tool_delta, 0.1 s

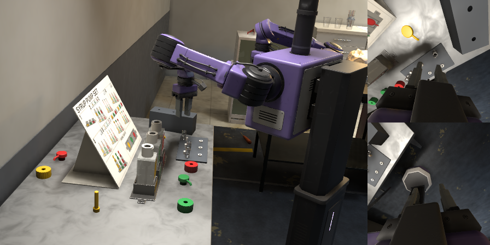R 359 443 1800, 0 100 0, 66 0 75, 52. L 42 573 1650, 0 100 -1, 78 1 63, 34. Base. Camera 705, 3 35 94, 100 -8 0

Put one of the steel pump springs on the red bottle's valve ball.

R500500500500500500500 L509521532499501500500 B500500500
